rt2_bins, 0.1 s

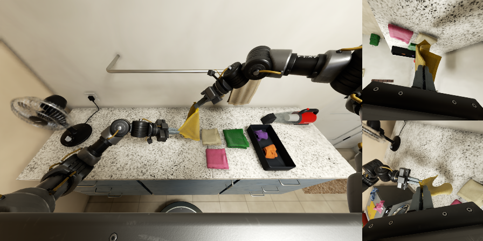R 561 -79 636, 5 62 -78, 68 -60 -43, 5. L 519 24 477, 28 -82 -50, 96 26 10, 3. Base. Head 0 50. Camera 127 0 1040, 64 0 -77, 0 -100 0

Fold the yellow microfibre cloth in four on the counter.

0 127 127 126 125 132 116 248 127 131 129 133 127 128 249 128 128 128 128 128
